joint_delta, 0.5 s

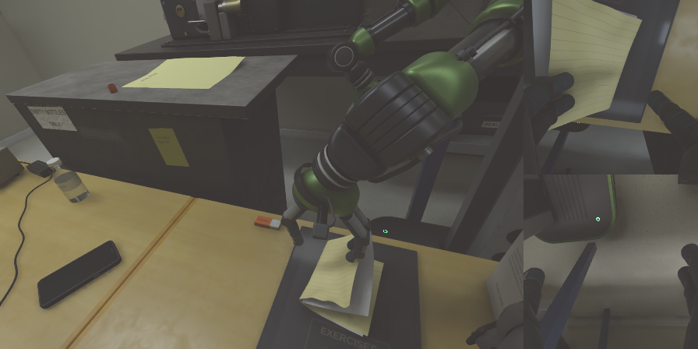R joints -30 0 66 21 -107 33, 275 -68 795, -11 -8 -99, 99 -5 -10, 126, tips 0 -75 146, 12 74 147, -12 74 147. L joints 56 -13 92 37 -58 113, 303 456 856, -1 0 -100, 100 5 -1, 70, tips 0 44 146, 12 -43 147, -12 -43 147. Torso joints 818. Camera 252 729 1219, 38 -70 -60, -91 -38 -13

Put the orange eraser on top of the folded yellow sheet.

L434502521480516567514t500507499i500493500m500493500
